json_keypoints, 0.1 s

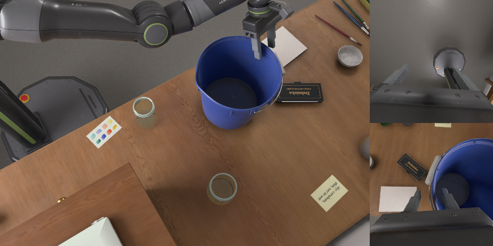R 695 -485 202, 1 -45 -89, -97 -22 10, 52. L 311 320 332, 0 0 -100, 0 -100 0, 110. Camera 187 -844 1053, 20 31 -93, 85 -53 1
{"right": {"points": [693.3, -431.8, 309.6, 729.4, -477.5, 198.7, 660.0, -493.4, 205.8]}, "left": {"points": [310.8, 320.2, 452.4, 310.7, 255.1, 332.4, 310.7, 385.1, 332.4]}}

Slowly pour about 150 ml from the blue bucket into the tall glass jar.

{"right": {"points": [695.7, -440.2, 290.0, 729.0, -486.6, 178.6, 659.7, -502.4, 187.5]}, "left": {"points": [310.5, 320.4, 452.4, 310.6, 255.3, 332.4, 310.6, 385.3, 332.4]}}
